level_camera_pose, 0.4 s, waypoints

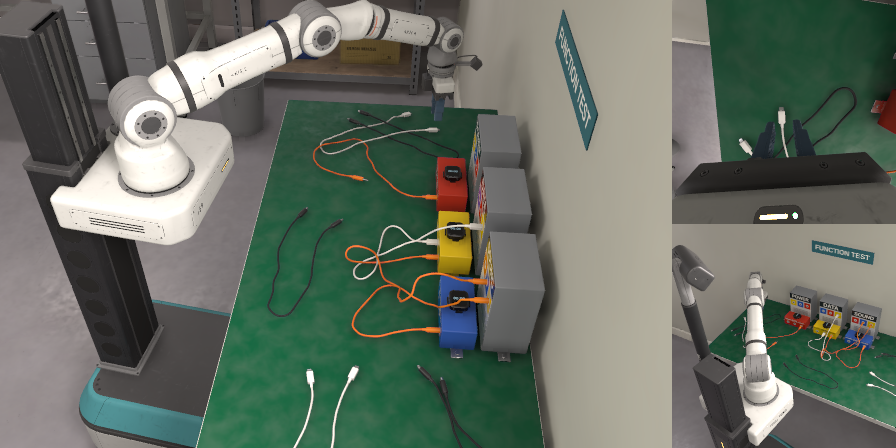R 263 1027 1544, 0 100 0, 11 0 -99, 25. Base. Camera 1090, 0 68 73, 100 0 0
R566757636500600500511500401025 B500500500

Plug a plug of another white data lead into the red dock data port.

R564770637500600501507501400025
